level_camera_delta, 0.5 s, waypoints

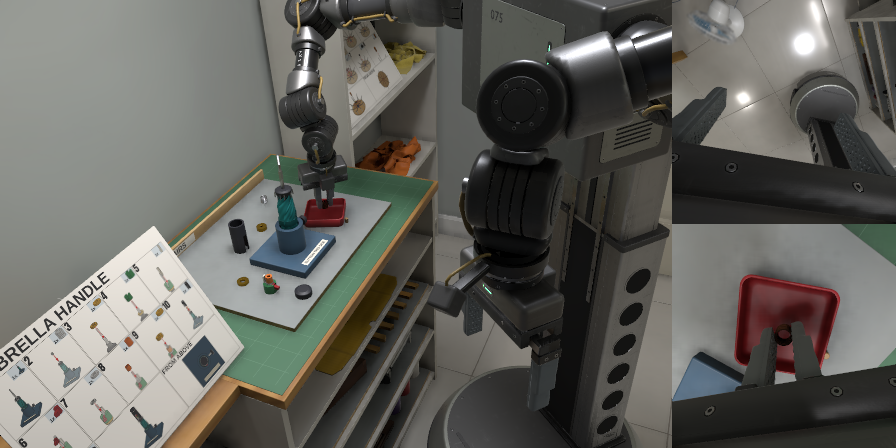R -111 843 1351, -6 98 20, 95 0 30, 17. L 130 521 488, 0 100 0, -38 0 93, 110. Base. Camera 902, -5 56 83, 100 10 0

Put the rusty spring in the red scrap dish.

R500525500500500500496 L500500500 B500500500
